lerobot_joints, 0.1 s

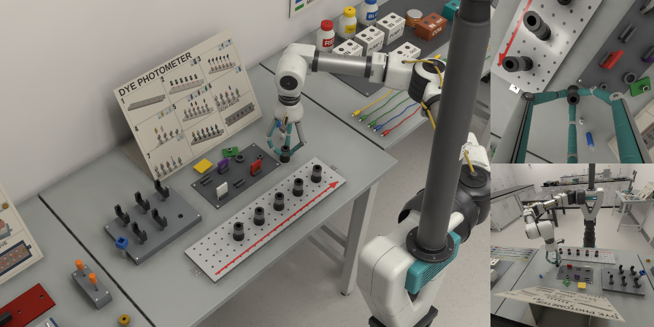R joints 93 45 -88 83 -92 90 -149, 608 -212 42, 0 0 -100, 99 11 0, 20, tips 0 -13 199, 15 9 199, -15 9 199. Torso joints 267. Base. Camera -278 705 1406, 51 -43 -75, -65 -76 0
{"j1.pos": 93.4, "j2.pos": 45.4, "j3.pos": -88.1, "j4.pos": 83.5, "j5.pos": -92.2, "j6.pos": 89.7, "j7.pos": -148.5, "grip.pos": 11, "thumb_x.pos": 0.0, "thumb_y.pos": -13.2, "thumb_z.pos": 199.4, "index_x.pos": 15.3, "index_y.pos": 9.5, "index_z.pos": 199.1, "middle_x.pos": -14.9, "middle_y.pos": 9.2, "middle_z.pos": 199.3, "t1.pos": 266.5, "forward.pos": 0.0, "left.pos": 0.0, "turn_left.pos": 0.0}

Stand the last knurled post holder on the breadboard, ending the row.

{"j1.pos": 96.3, "j2.pos": 45.0, "j3.pos": -88.1, "j4.pos": 83.8, "j5.pos": -90.3, "j6.pos": 92.0, "j7.pos": -148.8, "grip.pos": 3, "thumb_x.pos": 0.0, "thumb_y.pos": -3.6, "thumb_z.pos": 196.3, "index_x.pos": 3.6, "index_y.pos": 2.8, "index_z.pos": 194.9, "middle_x.pos": -3.7, "middle_y.pos": 2.5, "middle_z.pos": 194.9, "t1.pos": 267.1, "forward.pos": 0.0, "left.pos": 0.0, "turn_left.pos": 0.0}
